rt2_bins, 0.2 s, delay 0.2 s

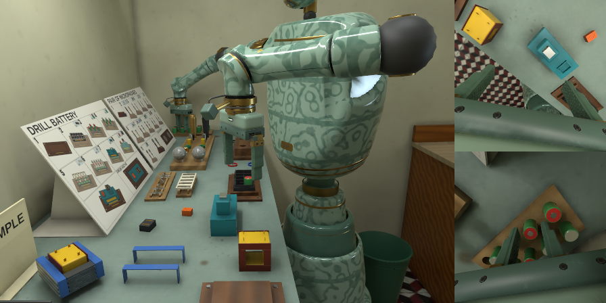R 231 -757 842, 0 1 -100, 49 -87 -1, 35. L 449 219 960, 0 0 -100, 0 -100 0, 110. Base. Camera 789 808 1198, -44 -85 -29, -88 47 -3

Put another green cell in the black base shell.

0 128 127 127 128 130 128 255 128 128 128 128 128 128 0 128 128 128
